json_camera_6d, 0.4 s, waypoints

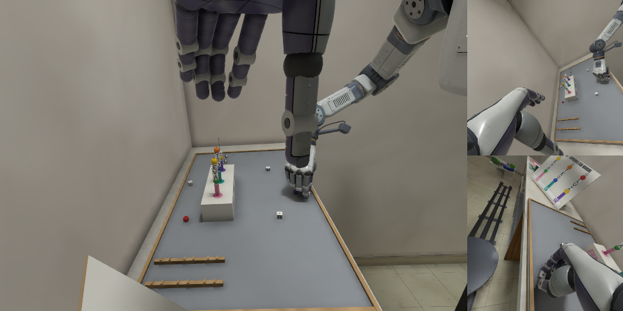R 215 107 687, 14 93 35, -50 37 -78, 3, tips 15 34 125, 15 60 126, 6 43 74, -10 40 66, -21 39 59. L 19 -37 198, -4 80 60, 41 56 -72, 96, tips 15 12 123, 21 -106 124, 4 -106 125, -13 -107 122, -28 -104 102. Base. Camera 408, -7 -92 -39
{"right": {"position": [0.215, 0.107, 0.687], "rotation": [0.856, 0.066, -0.513, -0.499, 0.368, -0.785], "gripper": 0.003, "thumb": [0.015, 0.034, 0.125], "index": [0.015, 0.060, 0.126], "middle": [0.006, 0.043, 0.074], "ring": [-0.010, 0.040, 0.066], "little": [-0.021, 0.039, 0.059]}, "left": {"position": [0.019, -0.037, 0.198], "rotation": [0.912, -0.211, 0.351, 0.407, 0.559, -0.722], "gripper": 0.096, "thumb": [0.015, 0.012, 0.123], "index": [0.021, -0.106, 0.124], "middle": [0.004, -0.106, 0.125], "ring": [-0.013, -0.107, 0.122], "little": [-0.028, -0.104, 0.102]}, "base": [0.000, 0.000, 0.000]}

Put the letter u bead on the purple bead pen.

{"right": {"position": [0.200, 0.082, 0.686], "rotation": [0.824, 0.088, -0.560, -0.550, 0.360, -0.753], "gripper": 0.000, "thumb": [0.017, 0.045, 0.121], "index": [0.017, 0.048, 0.122], "middle": [0.006, 0.043, 0.071], "ring": [-0.010, 0.040, 0.063], "little": [-0.021, 0.039, 0.056]}, "left": {"position": [0.019, -0.037, 0.199], "rotation": [0.912, -0.211, 0.351, 0.407, 0.558, -0.723], "gripper": 0.096, "thumb": [0.015, 0.012, 0.123], "index": [0.021, -0.106, 0.124], "middle": [0.004, -0.106, 0.125], "ring": [-0.013, -0.107, 0.122], "little": [-0.028, -0.104, 0.102]}, "base": [0.000, 0.000, 0.000]}
